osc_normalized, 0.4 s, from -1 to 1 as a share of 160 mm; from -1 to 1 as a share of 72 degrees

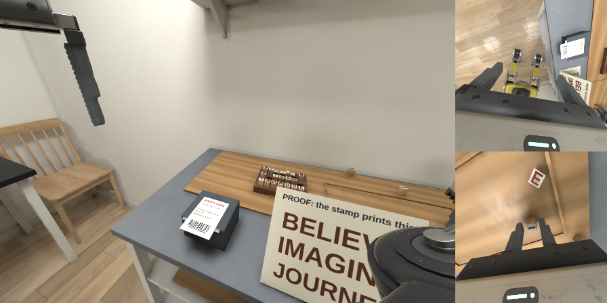R -35 -702 41, 0 0 -100, -94 -34 0, 32. L 341 5 356, 0 0 -100, 0 -100 0, 110. Base. Camera 112 -57 395, 71 -56 -43, -62 -78 0

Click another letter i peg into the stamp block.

[0.003, -0.002, -0.003, 0.000, 0.000, 0.000, 0.84, 0.000, 0.000, 0.000, 0.000, 0.000, 0.000, -1.00, 0.000, 0.000, 0.000]
